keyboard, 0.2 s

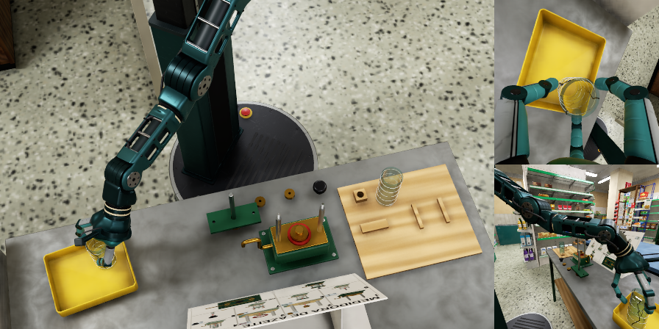R -416 1569 646, -45 89 -6, -17 -3 98, 66, tips 0 -42 152, 36 21 152, -35 20 152. Base. Camera 1668, -3 88 48, 100 4 0

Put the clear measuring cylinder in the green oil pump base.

> z26 thumb 0 -6 0 index 5 3 0 middle -7 4 0
